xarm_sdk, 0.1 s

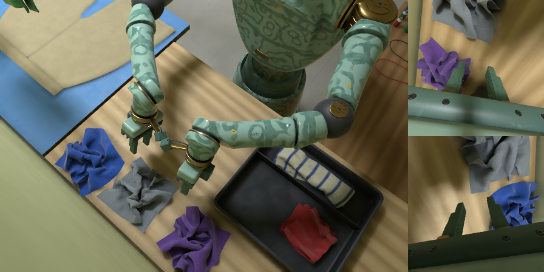R 698 -61 71, 35 1 -94, 94 -3 35, 39. L 696 130 87, 34 2 -94, -93 -17 -34, 36. Base. Camera 856 304 933, -32 -26 -91, -65 76 1
right.set_servo_cartesian([698.2, -60.7, 71.2, 159.6, -1.3, 88.7])
right.set_gripper_position(303)
left.set_servo_cartesian([696.3, 130.3, 86.9, -160.2, -2.0, -80.5])
left.set_gripper_position(281)
base.move(0.0, 0.0, 0.0)

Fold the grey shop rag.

right.set_servo_cartesian([722.6, -49.5, 55.7, 157.6, -1.6, 89.3])
right.set_gripper_position(315)
left.set_servo_cartesian([718.3, 99.4, 63.6, -157.8, -0.5, -86.7])
left.set_gripper_position(304)
base.move(0.1, 0.0, 0.0)
